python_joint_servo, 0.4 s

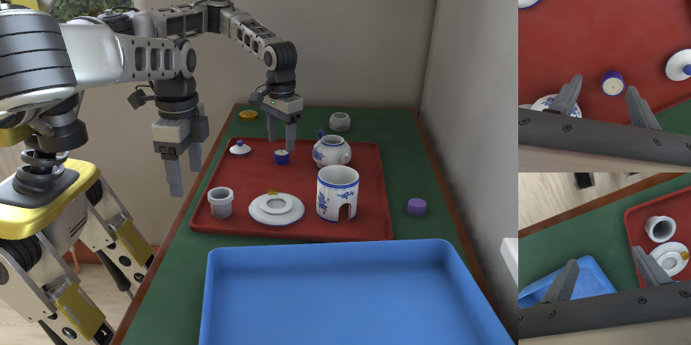R joints 116 27 -107 122 -73 74 -90, 320 -60 165, 0 0 -100, 0 100 0, 77. L joints 93 63 -103 109 88 -80 94, 414 290 78, 0 0 -100, -75 67 0, 62. Torso joints 379. Base. Camera 629 -694 563, -23 84 -49, 97 25 -3
right.servo_j([2.026, 0.465, -1.874, 2.136, -1.266, 1.288, -1.577])
right.gripper.move(0.077)
left.servo_j([1.623, 1.106, -1.791, 1.905, 1.535, -1.395, 1.641])
left.gripper.move(0.062)
torso.move(0.379)
base.move(0.000, 0.000, 0.000)

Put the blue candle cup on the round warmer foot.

left.servo_j([1.602, 1.158, -1.798, 1.899, 1.514, -1.381, 1.587])
left.gripper.move(0.063)
